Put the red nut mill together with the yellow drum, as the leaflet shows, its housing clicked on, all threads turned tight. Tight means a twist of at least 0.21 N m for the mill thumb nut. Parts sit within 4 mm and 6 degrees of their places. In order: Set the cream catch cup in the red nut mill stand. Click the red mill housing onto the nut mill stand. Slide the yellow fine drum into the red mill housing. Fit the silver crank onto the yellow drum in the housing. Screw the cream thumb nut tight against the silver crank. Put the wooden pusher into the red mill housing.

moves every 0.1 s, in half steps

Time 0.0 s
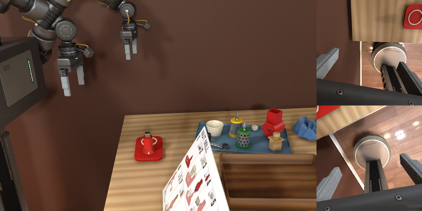C524 R421604531500600500481500402110e380505486 L465604643500600500481500402110e413512605

hold
B500500495
B500500483
B500500467
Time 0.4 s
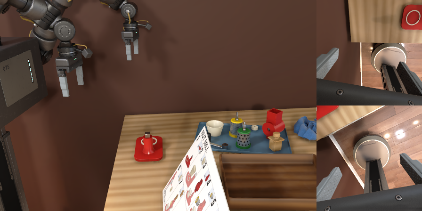C524 R420604528500600500478500402110e378505485 L468604638500600500478500403110e414512604

R499500494 L502498494 B500500452
B500500441
B500500434
L499500497 B500500432
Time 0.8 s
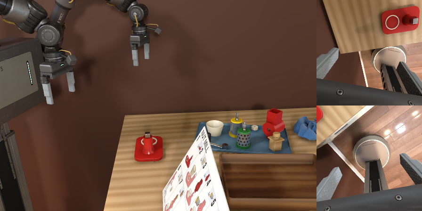C524 R413605511500600500460500408110e365505477 L480604611500600500460500408110e421512588

B500500435
L499500502 B500500441
B500500454
B500500468
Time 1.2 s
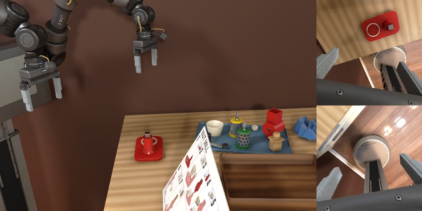C524 R404604499500600500447500415110e349505473 L486604587500600500447500415110e424512572

L499500504 B500500484
R502500504 L500500507 B505500496
B516500501
B529500501
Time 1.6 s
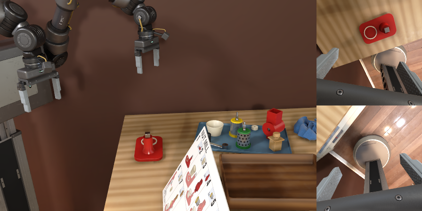C524 R405604496501600500445500417110e349505470 L489604582501600500444500417110e427512568

R509504494 B541500501
B551500500
B558500500
B560500500
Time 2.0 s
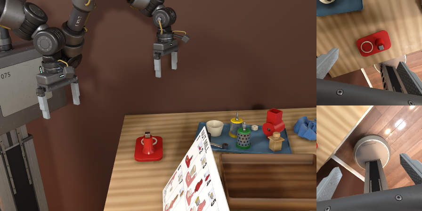C524 R426605482500600500445500417110e367505459 L509604568500600500444500417110e444512556

B558500500
B554500500
B548500500
B536500500
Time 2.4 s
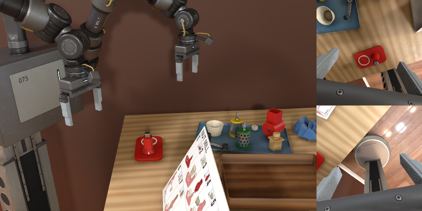C524 R445605470500600500445500417110e387505446 L529605555500600500444500417110e464512543

L496498502 B523500500
hold
hold
hold
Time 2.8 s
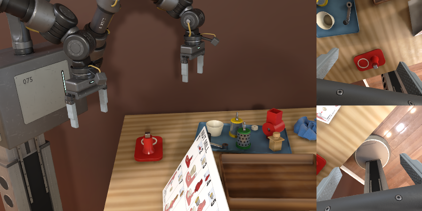C524 R447604468500600500445500417110e392505442 L531604554500600500444500417110e469512539

hold
hold
hold
hold
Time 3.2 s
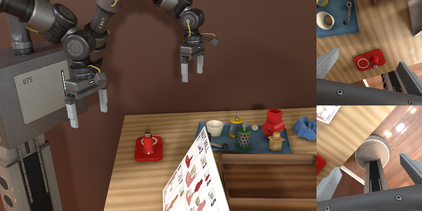C524 R448605467500600500445500417110e392505442 L532605553500600500444500417110e469512540

hold
hold
hold
hold
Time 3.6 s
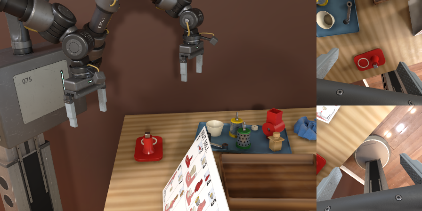C524 R447604468500600500445500417110e392505442 L531604554500600500444500417110e469512540

L498506506502500504500
L487514530509502511500
L472522561517504521500e532526485
L458526585522506535500e546542478
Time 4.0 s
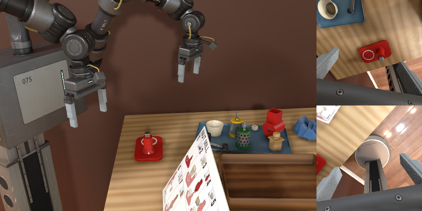C524 R447604468500600500445500417110e392505442 L527608563489599509443501418110e472515538

L444526607529506546500e557556476
L427514620532506556500e566570475
L417492620531506565500e568580472
L411468611532504570500e567590473
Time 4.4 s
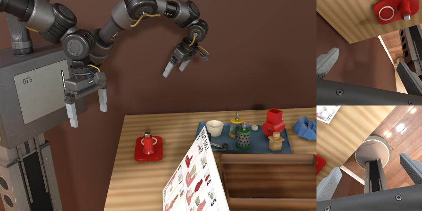C524 R448604468500600500445500417110e392505442 L511609588450581531440493420110e486529533

L411446597529500571500e561598474
L420430574526496571500e556602478
L434420550522492566500e547596481
L450422526518488559500e540584488
